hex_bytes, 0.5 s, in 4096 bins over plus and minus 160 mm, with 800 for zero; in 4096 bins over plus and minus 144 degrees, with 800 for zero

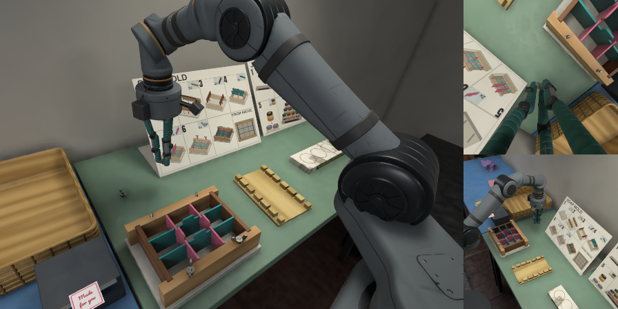R -146 417 566, 0 100 1, 55 1 -84, 15. Base. Camera 539, 5 57 82, 100 -8 0

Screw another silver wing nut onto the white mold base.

944CD27997FD802528FFF800800800
